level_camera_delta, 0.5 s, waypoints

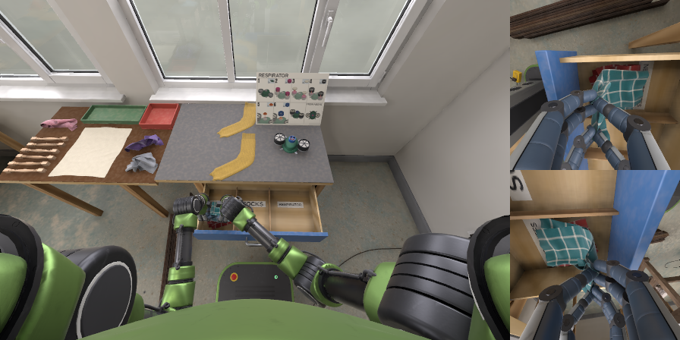R -162 858 285, -35 93 -11, 6 -10 -99, 0, tips 0 -6 145, 12 7 147, -12 5 148. L -228 858 289, 3 99 -11, 15 10 98, 0, tips 0 6 145, 12 -6 146, -12 -3 147. Base. Head 0 57. Camera 1601, 0 84 54, 100 0 0

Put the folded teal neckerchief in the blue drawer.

R502528547520500502500t500513494i500489495m500487494 L502528546519500497500t500473483i500521489m500524486 B500500500
